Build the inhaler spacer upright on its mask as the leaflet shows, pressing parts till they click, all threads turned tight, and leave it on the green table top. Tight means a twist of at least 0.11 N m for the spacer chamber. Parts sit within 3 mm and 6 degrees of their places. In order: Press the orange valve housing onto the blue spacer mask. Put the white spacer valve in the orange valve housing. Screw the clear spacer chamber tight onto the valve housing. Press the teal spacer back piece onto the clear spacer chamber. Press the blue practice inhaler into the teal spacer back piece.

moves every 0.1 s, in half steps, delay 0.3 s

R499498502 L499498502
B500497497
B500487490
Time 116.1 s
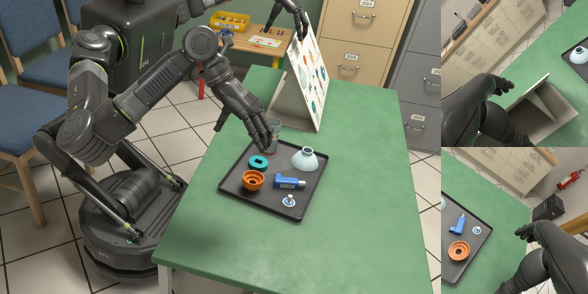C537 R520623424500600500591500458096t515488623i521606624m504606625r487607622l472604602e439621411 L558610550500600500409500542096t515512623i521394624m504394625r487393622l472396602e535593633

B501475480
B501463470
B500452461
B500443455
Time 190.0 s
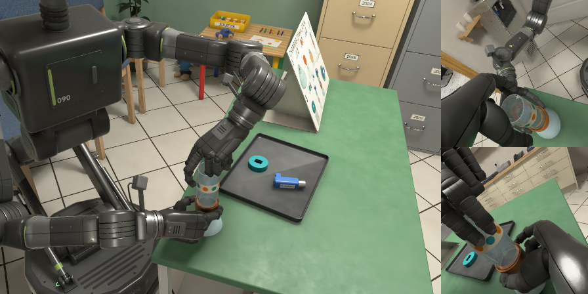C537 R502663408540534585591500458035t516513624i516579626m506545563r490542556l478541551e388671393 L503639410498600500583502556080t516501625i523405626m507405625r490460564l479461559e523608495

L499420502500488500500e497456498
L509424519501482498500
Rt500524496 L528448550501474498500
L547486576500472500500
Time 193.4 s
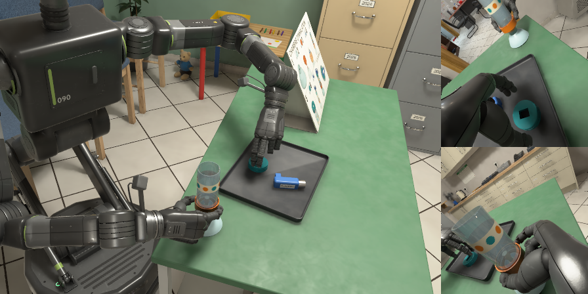C537 R502663408539534585591500458035t516513624i516579626m506545563r490542556l478541551e388671393 L540668467500600500526500597080t515501625i523406625m507406625r490460566l479461560e518615560

L497524500i500501500
L497520500t500490500i500505500m500505500r500500498l500500498
L498514499t500499500i500501500m500501500r499500500l501500500
L498506499
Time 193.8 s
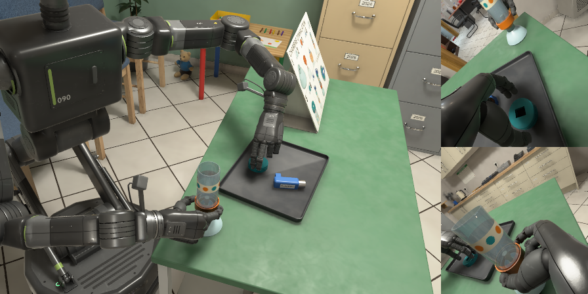C537 R502663408539534585591500458035t516513624i516579626m506545563r490542556l478541551e388671393 L539673467500600500526500597070t515496625i523411625m507411625r490460566l479461560e518616559

L497502500i500498500m500498500r500500501l500500501
hold
hold
Lt500499500i500502500m500502500
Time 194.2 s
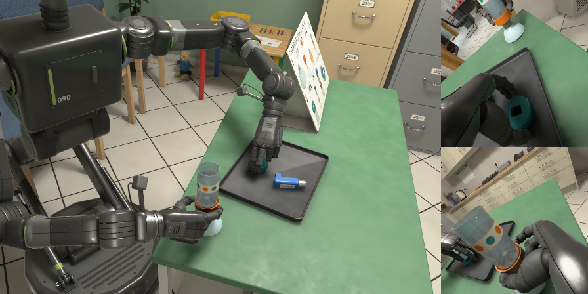C537 R502663408539534585591500458035t516513624i516579626m506545563r490542556l478541551e388671393 L539676467500600500526500597067t515495625i523412625m507412625r490460566l479461560e518617559

Rt501525496i501476495 Lt500496500i500505500m500505500
hold
Lt500496500i500505500m500505500
Lt500496500i500505500m500505500
Lt500496500i500505500m500505500
Lt500496500i500505500m500505500
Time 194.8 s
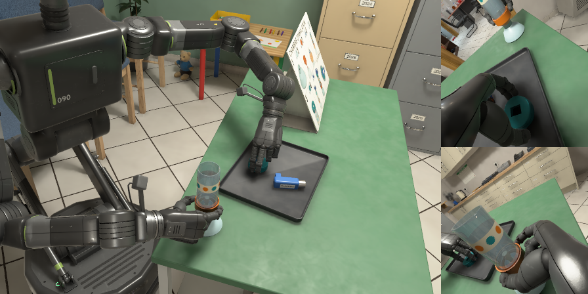C537 R502663408539534585591500458035t516513624i515579625m506545563r490542556l478541551e388671393 L539676467500600500526500597061t515492625i523416625m506416625r490460566l478461560e518617559

Lt500501500i500505500m500499500
Lt500492499i500503499m500503499l500500499
Lt501481498i500507499m500508498r500500497l501500498
L498496499500498500500t502471495i499511498m499512497l501500497
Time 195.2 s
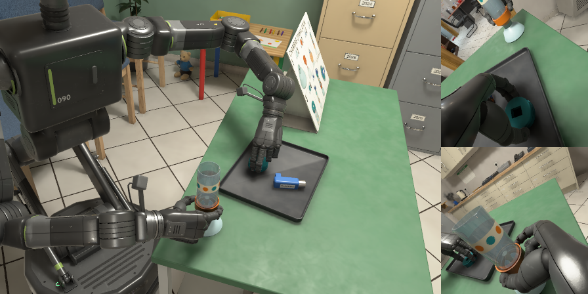C537 R502663408539534585591500458035t516512624i515579625m506545563r490542556l478541551e388671393 L539676467500600500526500597053t515490625i523422625m506421625r490460566l478461560e518617559

L497482498500494500500t502474495r500500497
L495468496500490500500t502473495i498515498m500515497r500500497l501499497
L486454485498484499500r500500497
L478448469500476500500r500500497l500500498
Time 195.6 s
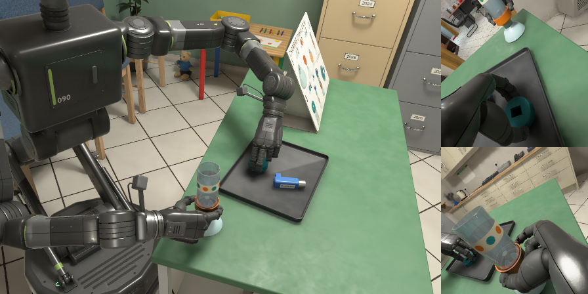C537 R502663408539534585591500458035t516512624i515579625m506545563r490542556l478541551e388671393 L539676467500600500525500597050t515487624i524422625m506421625r490460563l479461557e518617559

L466436448500472500500r500500497l500500498e510482483
L458428435500472500500
L453422429500470500500r500499497l500499498
L451424431500466500500
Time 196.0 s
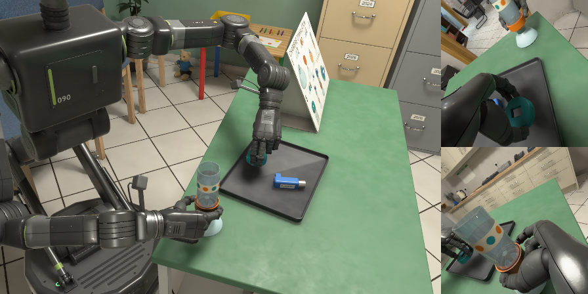C537 R502663408539534585591500458035t516513624i515579625m506545563r490542556l478541551e388671393 L536665461500600500509500600050t515487624i524422625m506422625r490460560l479461554e518614559

L451424431500464500500
L453424429500464500500r499499499l500499499
L453424429500464500500
L451424431500464500500e517458408
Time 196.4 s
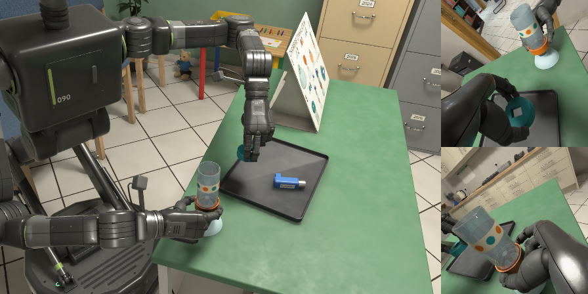C537 R502663408539534585591500458035t516513624i515579625m506545563r490542556l478541551e388670393 L527651448500600500489500599050t515487624i524422625m506422625r491459557l479460552e522612551

L451422431500462500500r500498499l500499499e510448401
L453424429500464500500
L451424428498464499500
L453428429500464500500
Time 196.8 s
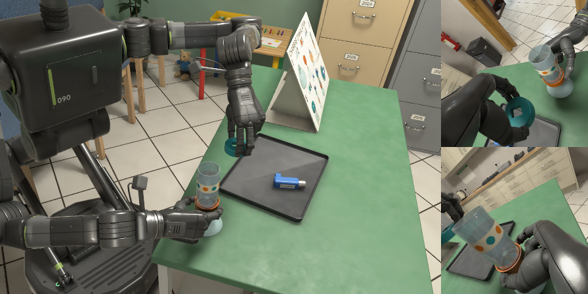C537 R502663408539534585591500458035t516512624i515579625m506545563r490542556l478541551e388671393 L518636433500600500464500593050t515487624i524422625m506422625r490458556l478459551e526606534

L453434432500464500500
L455448436500464500500
L466478451501466498500e469460423
Rt500525496 L478508469500468497500
